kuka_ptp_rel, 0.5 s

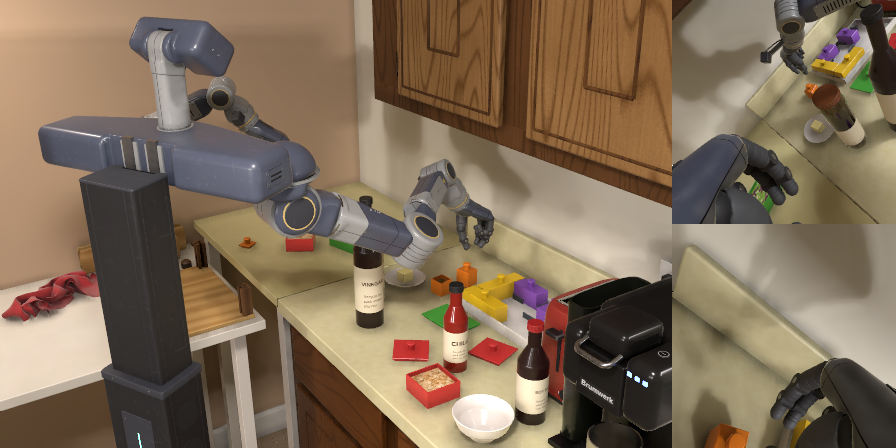R joints 31 65 -61 51 26 -68 47, 698 -330 122, -1 -2 -100, 86 -51 0, 22, tips 15 29 125, 24 66 125, 6 66 125, -10 40 66, -21 39 59. L joints 46 88 -65 106 87 -79 12, 461 96 325, -1 1 -100, -68 74 1, 22, tips 15 -28 125, 24 -66 126, 7 -65 126, -10 -40 66, -22 -39 60. Torso joints 723. Base. Camera -1030 -1031 971, 77 50 -39, 52 -85 -5

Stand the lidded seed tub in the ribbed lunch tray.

R: PTP_REL {A1 -2.39, A2 -1.63, A3 -0.01, A4 -3.11, A5 -1.07, A6 3.30, A7 1.26}
